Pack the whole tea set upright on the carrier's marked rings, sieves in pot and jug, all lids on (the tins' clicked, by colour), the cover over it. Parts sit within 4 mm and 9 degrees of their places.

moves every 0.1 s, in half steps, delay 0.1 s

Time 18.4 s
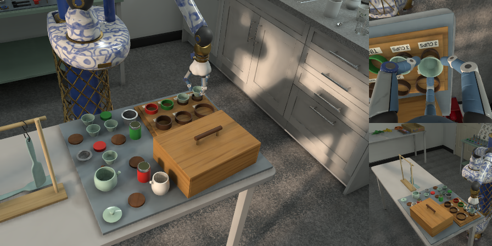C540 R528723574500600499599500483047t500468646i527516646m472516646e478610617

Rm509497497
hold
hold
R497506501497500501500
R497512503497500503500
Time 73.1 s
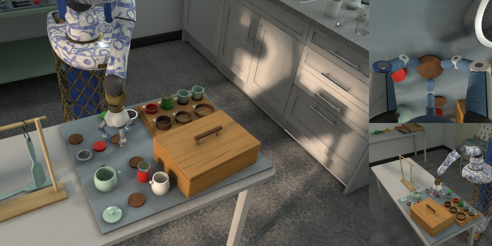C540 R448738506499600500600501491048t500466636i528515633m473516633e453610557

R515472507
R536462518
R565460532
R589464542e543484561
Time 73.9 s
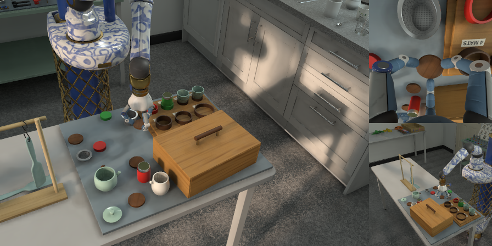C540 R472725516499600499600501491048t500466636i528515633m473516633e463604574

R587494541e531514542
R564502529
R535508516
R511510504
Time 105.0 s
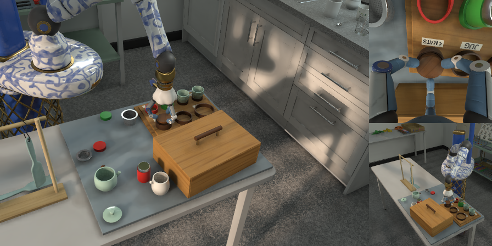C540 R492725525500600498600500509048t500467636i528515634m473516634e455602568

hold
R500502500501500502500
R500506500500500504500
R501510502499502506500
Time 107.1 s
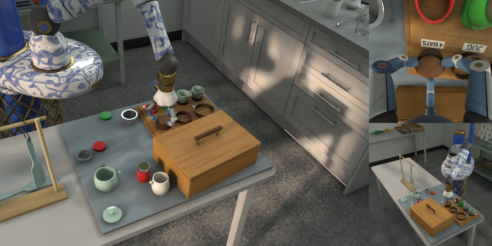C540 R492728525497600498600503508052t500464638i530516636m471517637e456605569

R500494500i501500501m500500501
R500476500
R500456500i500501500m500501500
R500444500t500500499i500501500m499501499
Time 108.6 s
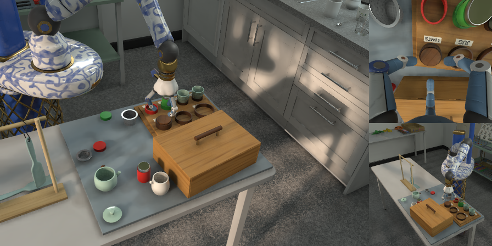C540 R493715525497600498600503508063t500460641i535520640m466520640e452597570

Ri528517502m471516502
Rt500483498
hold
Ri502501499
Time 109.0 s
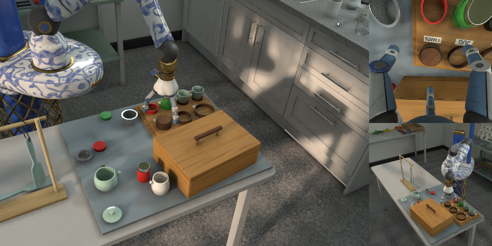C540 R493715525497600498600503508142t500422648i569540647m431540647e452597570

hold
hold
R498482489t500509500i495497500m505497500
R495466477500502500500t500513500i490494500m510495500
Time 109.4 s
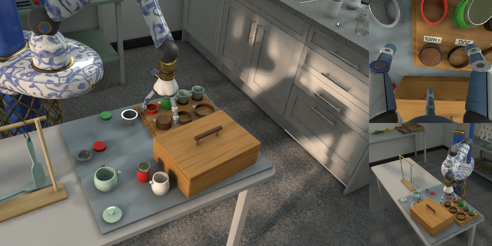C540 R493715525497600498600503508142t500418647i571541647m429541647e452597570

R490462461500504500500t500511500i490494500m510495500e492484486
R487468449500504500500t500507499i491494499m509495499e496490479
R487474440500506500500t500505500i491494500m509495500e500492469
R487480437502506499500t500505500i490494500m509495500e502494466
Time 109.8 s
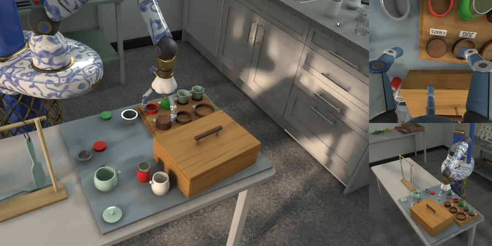C540 R491708518498600498600503506120t500432647i559534647m440534647e450594567

R487484437500508500500t500506500i489494500m510494500
R487486437500508500500t500507500i490494500m510494500
R487488437499508498500t500507500i490494500m510494500
R486490436499508498500t500508500i490494500m510494500
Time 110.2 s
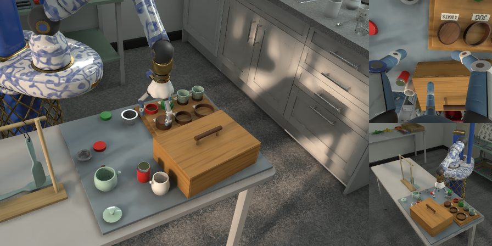C540 R488704505498600498600502501097t500439647i547527647m452528647e451593559

R484492437500508500500t500508500i490494500m510494500
R486494436500508500500t500508500i495497500m510494500
R486496436501508497500t500508500i495498500m505497500e505512462
R486496436501508497500t500511500i496498500m504498500
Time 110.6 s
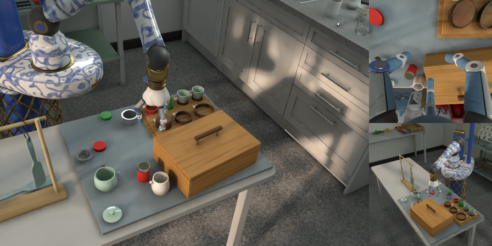C540 R485703491498600499600502495073t500449647i536520647m464521647e451594551

R486498436500508500500t500501500i498499500
R486500436500508500500t500503499i493496498m507496498
R485502434499508498500t500503500i499499500m501500500
R486504436499506498500t500505500
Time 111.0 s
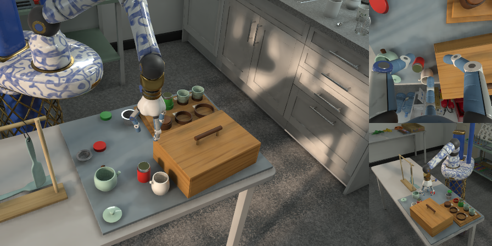C540 R482702478499600499599501489063t500455647i532519646m468518647e452597541

R486508436499506498500t500505501i502501501
R487514437499506498500t500502500i498499500m502499500
R490524445t500502500i501501500m499500500e505534459
R490536457500504500500
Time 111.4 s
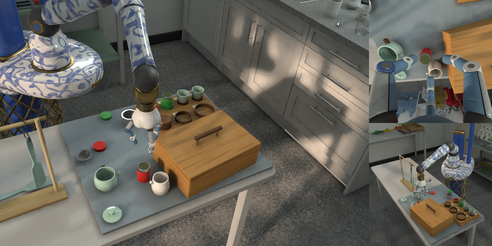C540 R479704464500600499599500485058t500461647i532518647m469519647e452602531

R494550475
R499558491
R502550499
R501536502
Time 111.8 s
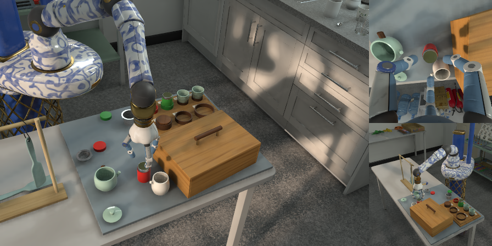C540 R478714458499600500599501483059t500462647i533519647m468519647e454610525

R498518501
hold
hold
hold
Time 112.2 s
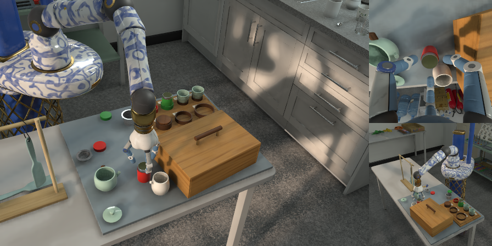C540 R478719458500600499599500483059t500462647i533519647m468519647e454612524

hold
R498518501
R498536501
R500542500
R500536500
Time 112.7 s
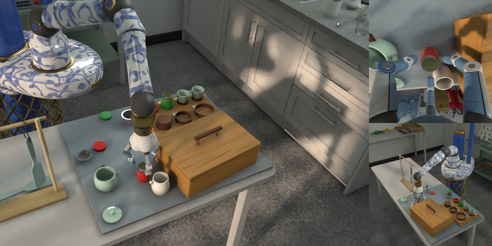C540 R478723459499600499599500483059t500462647i533519647m468519647e455614523

R500522500
hold
hold
hold
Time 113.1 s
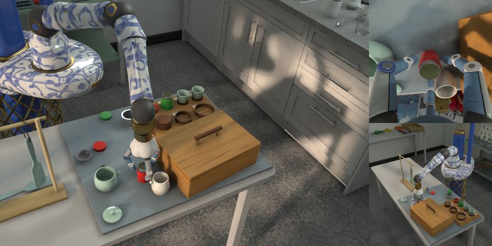C540 R478728458499600499599500483059t500462647i533519647m468519647e455617522

hold
Rt500503500i497498500m503498500
Rt500505500i496497500m505497500
Rt500505500i496497500
Rt500505500i496498500m505497500
Rt500505500i495498500m505497500
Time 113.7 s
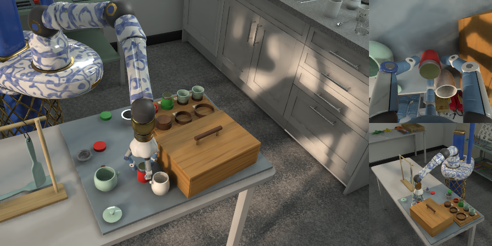C540 R478728458500600499599500483049t500467647i529516647m472516647e455617522

Rt500505500i495498500m505497500
Rt500505500i496497500m505497500
Rt500503499i497498499m504498499
Rt500507497i491495496m509495496
Rt500511496i486492494m514492494
R498496501t500511496i486492494m514492494
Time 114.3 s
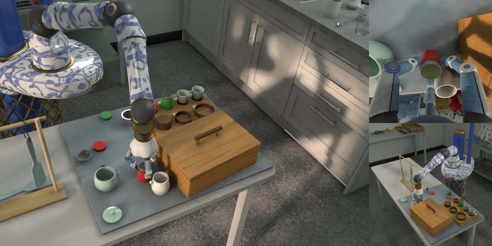C540 R478728458500600499599500483041t500471647i526515647m476514647e455617522

R498478504m514492494e501488513
R494460513
R483454545
R472456576500498500500
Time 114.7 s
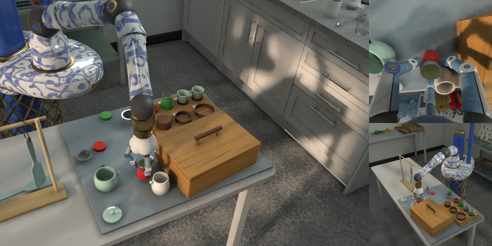C540 R477724460500600499599500483040t500472646i525515646m476513647e455614524

R468464600
R468474609500496500500e486434577
R475482612501496502500
R481486613501496502500
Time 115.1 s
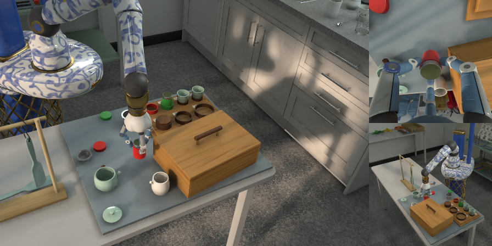C540 R471716478501600498599499485040t500472646i525515646m476513647e452599538

R486490614501496502500
R492492616501496502500
R500494615e479474576
R508496615501496502500e480482578
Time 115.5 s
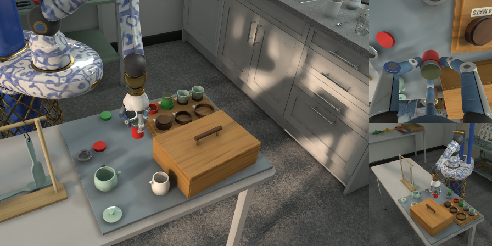C540 R468714502500600498599499487040t500472646i525515646m476513647e447589553

R513498612e480488574
R517500612503496501500e480492571
R524502612
R532504609501498502500
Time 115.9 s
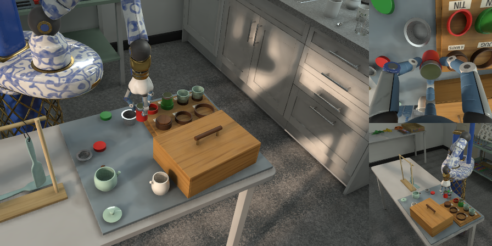C540 R471713526500600498599500490040t500472646i525515646m476513647e443586569

R533508595500498500500
R528510576
R517512546
R507510519
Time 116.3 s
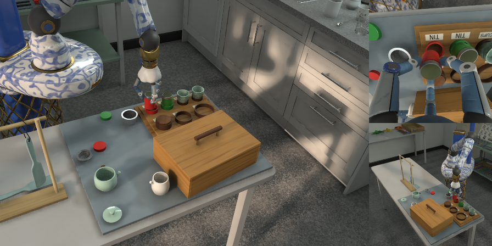C540 R477715546500600498600500491040t500472646i525515646m476513647e440587582

hold
R501502497i487491495
hold
hold
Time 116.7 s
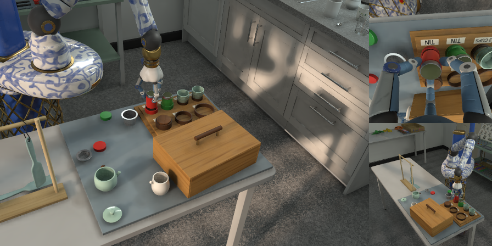C540 R478716548500600498600500491040t500472646i525515646m476513647e441588583

hold
R499500498
R499506498
R500510496
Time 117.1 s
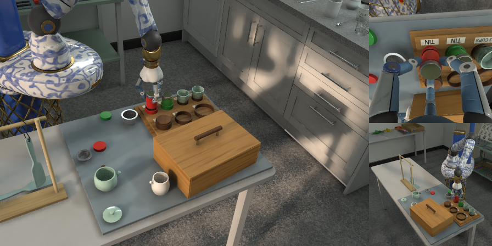C540 R478717548500600498600499491040t500472647i525514646m477513647e441589582

R501510497
R500510500
R500510500500498500500e508510505
R500510500
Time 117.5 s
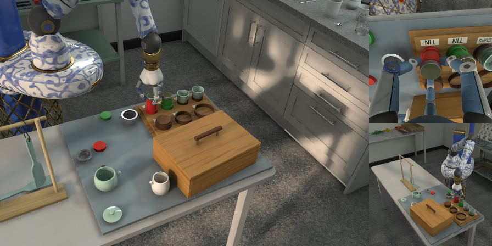C540 R478719548500600498600500491040t500472647i525514646m477513647e442590582

R500512500
R499512498
R499510498
R500508500
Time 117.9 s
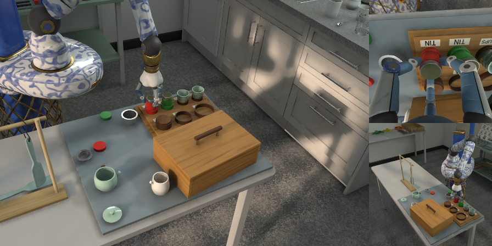C540 R478722548500600498600500492040t500472647i525514646m477514647e444592582

R500506500
hold
R500500500
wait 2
R500502500t500506498i493495497m507496497
Rt500501500i499500500m501500500
R500502500t500499500i501500500m499500500
Rt500498500i501501500m499501500
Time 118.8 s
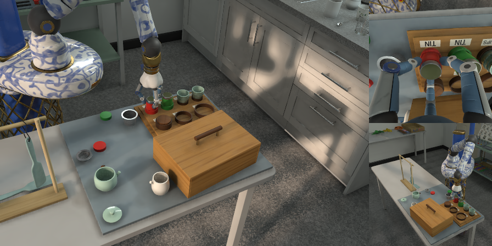C540 R478723548500600498600500492042t500471647i526515646m476514647e445593582

R500500500t500498500i502501500m498501500
R500494500t500498500i502501500m498501500
R500474500t500493500i506504500m492504500
R497454495500502500500t500488500i511506500m488507500
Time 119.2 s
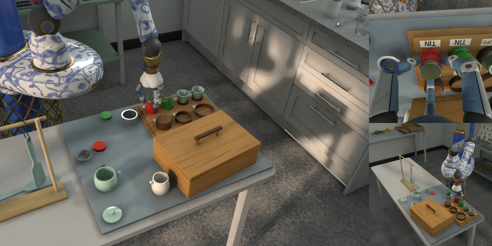C540 R478722548500600498600500492047t500468647i528516647m474515647e445592582

R488444470501508502500t500484500i514508500m485509500
R479448440501518502500t500486500i513507500m487508500
R472468409500532500500t500491500i508505500e498486463
R466490392500546500500e518502453
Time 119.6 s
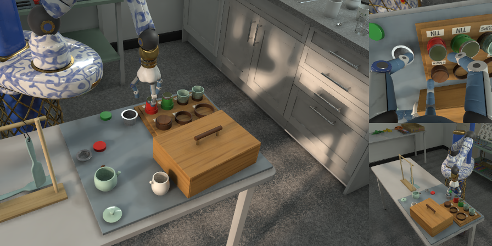C540 R476711539500600499598500483082t500451647i543524647m458524647e440586579

R463502384500554500500e529512444
R462504382500560500500
R462508385498562501500
R463508384498566501500
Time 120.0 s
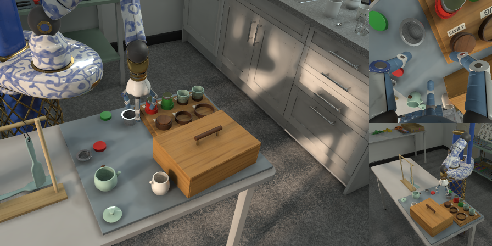C540 R467711515500600499584500445087t500449647i545526647m456526647e445587567

R463510384500568500500e533538435
R462510382500568500500
R463512384498568501500
R463514387498566501500
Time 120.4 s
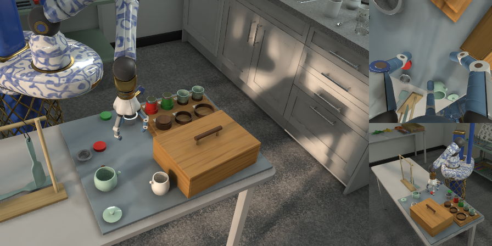C540 R459714490499600500547500412087t500449647i545526647m456526647e451595553

R462514385497562499500e518550418
R463514387499558498500e511552418
R465516386499554498500e503554414
R466518392498546501500e495552416
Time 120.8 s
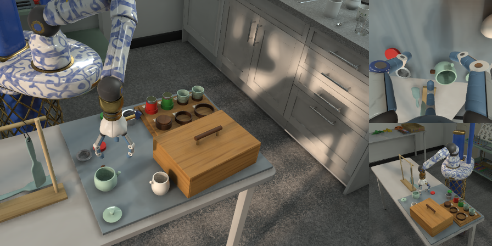C540 R451717463499600500499500400087t500449647i545526647m456526647e455608531

R471518412498532501500e493544431
R479516440497518499500
R491510470
R498504489
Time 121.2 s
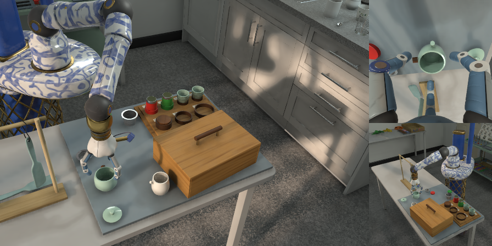C540 R446721450499600500483500401087t500449647i545526647m456526647e454615520

hold
hold
hold
R500518500
R500536500
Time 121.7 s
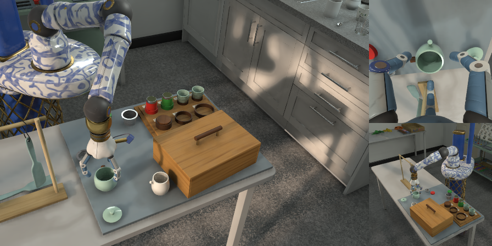C540 R446721449499600499483499401087t500449647i545526647m456526647e454615519

R500546500
R500544500
R500530500
hold
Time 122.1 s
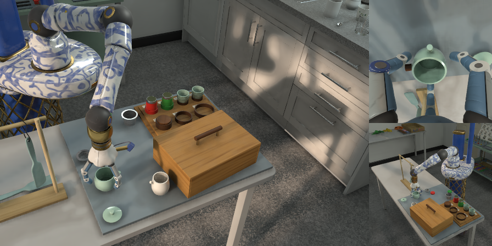C540 R446730449499600499483499401087t500449647i545526647m456526647e454620517

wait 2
R500500500
Rt500503500i498499500m502499500
Rt500505500i496497500m504497500
hold
Rt500505500i496498500m504498500
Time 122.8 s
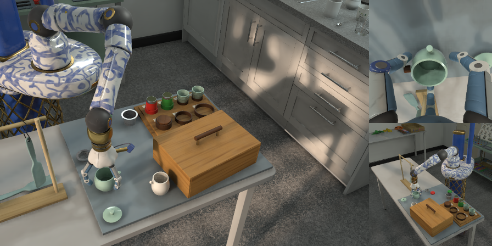C540 R446731449499600499483499401083t500451647i543525647m457525647e454621516

Rt500505500i496498500m504498500
Rt500505500i496498500m504498500
Rt500500499i496497500m505497500
Ri496497500m500499500
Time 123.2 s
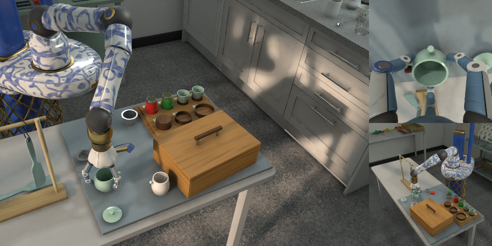C540 R446731449499600499483499401073t500456647i538522647m461523647e454621516

Rt500502500i499499500m501499500
Rt500510499i492496498m508495498
Rt500516497i485492496m517491496
Rt500518496i480489494m522487494
R500496500
R501478506
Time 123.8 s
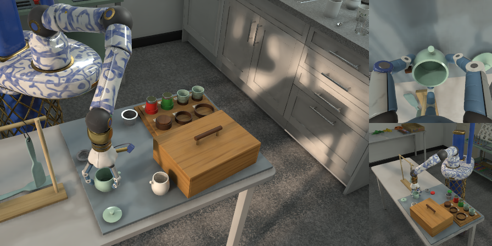C540 R446731449499600499483499401069t500458646i536521646m462523647e454621516

R508460516500494500500m520487494e505474527
R522454547500474500500e510460550
R538456577500454500500e510444574
R551464598500438500500e508444582
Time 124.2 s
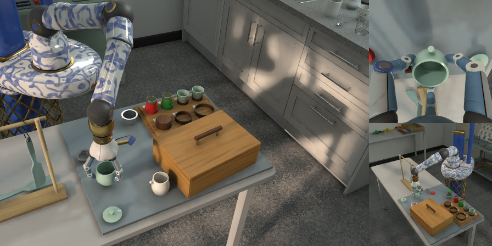C540 R449723456499600499495499400069t500458646i536521646m462523647e455612526

R554472603501428502500
R555480597501426502500
R556484590501424502500
R554488584503424501500e494470558
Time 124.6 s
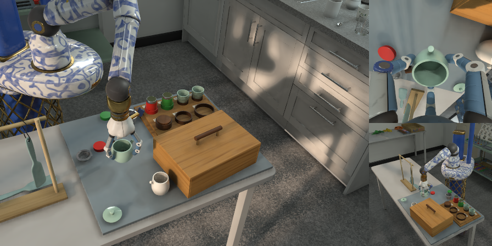C540 R461718476499600498546498411069t500458646i536521646m462523647e455602542

R552490581503424501500e492476552
R555490577502424499500e492478547
R554490572500426500500
R555492570500426500500
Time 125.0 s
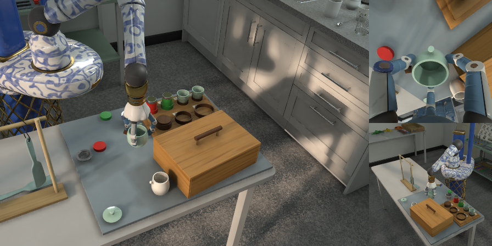C540 R471716491500600499582499443069t500458646i536521646m462523647e454598550

R556494569500424500500
R558494567502426499500
R560494566502426499500e496498528
R560494566500424500500
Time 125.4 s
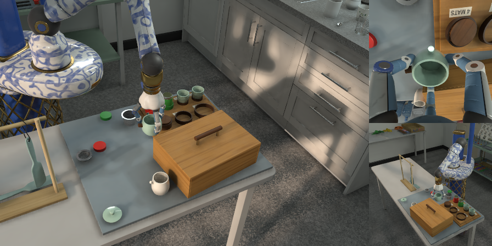C540 R485715508500600499600500502069t500458646i536521646m462523647e452595559

R562496565500424500500
R565496563500426500500
R568498564500424500500
R570498565502426499500
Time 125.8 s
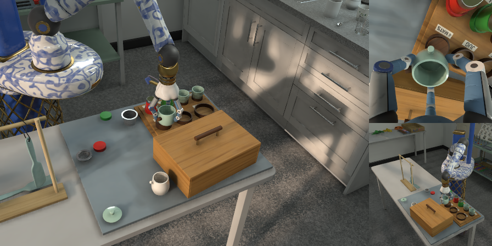C540 R496714520500600499587501549069t500458646i536521646m462523647e452596562

R575500564502426499500e514526515
R582502564500424500500m520486494
R589504567499426498500
R593506567501430497500
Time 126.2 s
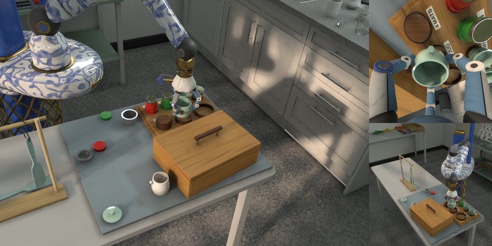C540 R512715534499600499548501588069t500458646i536521646m462522647e455602565

R591512564501436497500
R576518551501454497500
R554520535502474499500
R528514515502488499500
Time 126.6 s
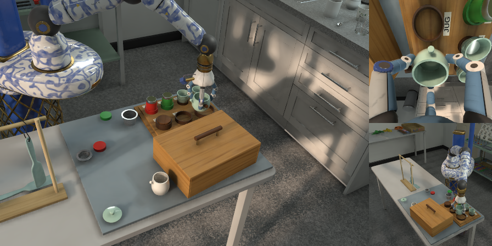C540 R532718548500600499502501600069t500458646i536521646m462522647e462618565

R510508505
hold
R500498500499502498500
R499498498
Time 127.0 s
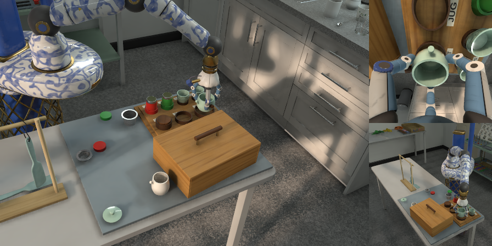C540 R535720549500600500499500600069t500458646i536521646m462522647e463620564

hold
hold
hold
R497506502
R495516503
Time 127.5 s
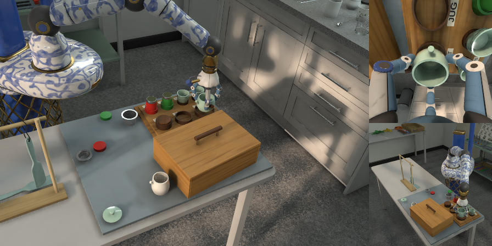C540 R535720549501600499500501600069t500458646i536521646m462522647e463620565

R497528502
R500534500
R500526500
R500510500
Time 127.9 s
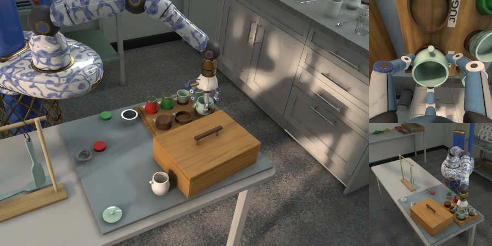C540 R534725550500600499500501600069t500458646i536521646m462522647e463623565

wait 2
R500502500t500512497i486491496m515489496
Rt500504499i495497499m505496499
Rt500499500i501500500m500501500
Rt500499500i501501500m499501500
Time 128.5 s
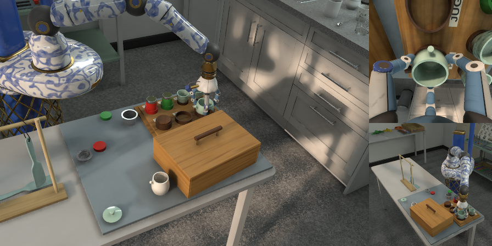C540 R534727550501600499500501600070t500457646i536521646m461522647e464624564

Rt500499500i501501500m499501500e501504506
R498494501t500498500i502501500m498501500
R498472501t500495500i505503500m496502500
R498450497
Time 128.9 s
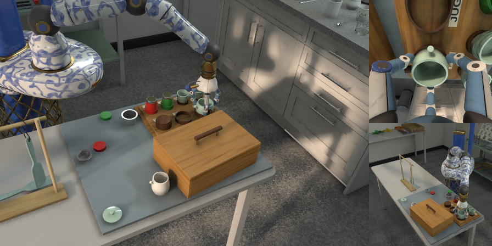C540 R534726550501600499500501600075t500454646i538522646m459524647e464624565

R491428482m499501500
R485416465498504501500
R476424438501510502500m500499500
R466444415501514502500e482452471
